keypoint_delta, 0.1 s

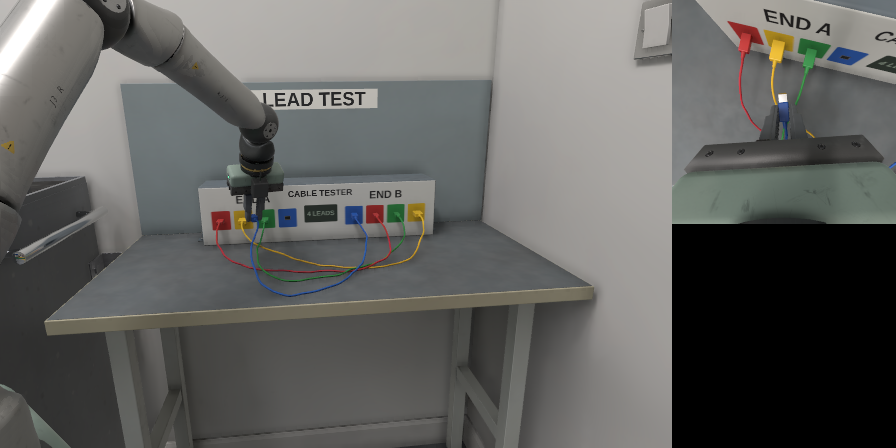R -189 229 921, -18 91 38, 91 0 42, 14. Camera 334, 0 27 96, 100 2 0

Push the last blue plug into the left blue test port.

R527507518525500517504500500
